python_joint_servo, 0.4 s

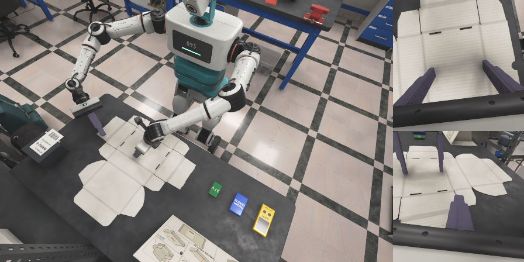R joints 77 52 -98 68 -21 47 -91, 617 -204 53, 35 81 -47, 92 -40 0, 0. L joints 99 12 -122 65 -44 51 -58, 557 -10 19, -1 -43 -90, -100 3 0, 112. Torso joints 347. Base. Camera 809 375 847, -48 -22 -85, -50 86 6
right.servo_j([1.352, 0.908, -1.713, 1.182, -0.364, 0.812, -1.589])
right.gripper.move(0.000)
left.servo_j([1.735, 0.206, -2.138, 1.139, -0.773, 0.896, -1.009])
left.gripper.move(0.112)
torso.move(0.347)
base.move(0.000, 0.000, 0.000)

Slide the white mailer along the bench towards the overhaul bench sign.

right.servo_j([1.353, 0.906, -1.713, 1.178, -0.364, 0.815, -1.587])
left.servo_j([1.809, 0.262, -2.210, 1.379, -0.807, 0.760, -0.900])
torso.move(0.346)
